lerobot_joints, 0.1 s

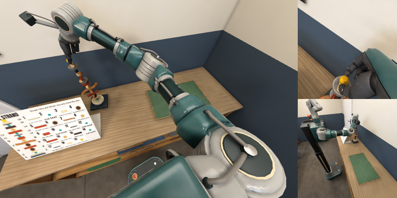R joints 81 7 -53 64 56 -75 44, 701 113 394, -6 37 -93, 99 16 0, 8, tips 15 30 124, 15 61 125, 6 44 69, -10 41 61, -22 40 55. Torso joints 727. Base. Head -28 55. Camera 120 -35 687, 51 -27 -82, -46 -89 0
{"j1.pos": 81.1, "j2.pos": 7.0, "j3.pos": -53.3, "j4.pos": 63.7, "j5.pos": 55.5, "j6.pos": -74.8, "j7.pos": 44.5, "grip.pos": 8, "thumb_x.pos": 15.1, "thumb_y.pos": 29.9, "thumb_z.pos": 124.2, "index_x.pos": 15.4, "index_y.pos": 61.4, "index_z.pos": 125.5, "middle_x.pos": 6.4, "middle_y.pos": 43.7, "middle_z.pos": 68.9, "ring_x.pos": -10.0, "ring_y.pos": 40.6, "ring_z.pos": 61.2, "little_x.pos": -21.6, "little_y.pos": 40.3, "little_z.pos": 55.2, "t1.pos": 726.6, "forward.pos": 0.0, "left.pos": 0.0, "turn_left.pos": 0.0, "pan.pos": -27.6, "tilt.pos": 54.7}

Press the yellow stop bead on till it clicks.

{"j1.pos": 81.2, "j2.pos": 7.0, "j3.pos": -53.2, "j4.pos": 63.7, "j5.pos": 55.6, "j6.pos": -74.9, "j7.pos": 44.5, "grip.pos": 0, "thumb_x.pos": 15.0, "thumb_y.pos": 35.2, "thumb_z.pos": 122.8, "index_x.pos": 15.7, "index_y.pos": 56.8, "index_z.pos": 124.2, "middle_x.pos": 6.3, "middle_y.pos": 43.6, "middle_z.pos": 68.6, "ring_x.pos": -10.1, "ring_y.pos": 40.2, "ring_z.pos": 61.6, "little_x.pos": -21.3, "little_y.pos": 40.4, "little_z.pos": 55.2, "t1.pos": 726.6, "forward.pos": 0.0, "left.pos": 0.0, "turn_left.pos": 0.0, "pan.pos": -27.5, "tilt.pos": 54.7}
